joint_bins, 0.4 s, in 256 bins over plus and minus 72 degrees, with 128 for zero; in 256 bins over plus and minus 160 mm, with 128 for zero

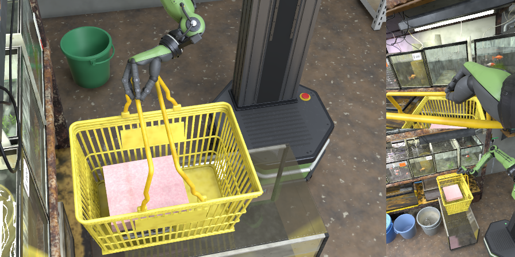R joints -36 89 110 -76 168, 442 -598 915, 69 -32 -65, -16 -94 30, 1, tips 13 37 124, 21 47 125, 5 58 127, -13 53 124. Torso joints 639. Camera 1328 -682 1799, -64 16 -75, 21 98 3

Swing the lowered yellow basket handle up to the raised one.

131 124 132 128 131 0 126 119 132 128 132 130 128 134 131 127 131 130 126
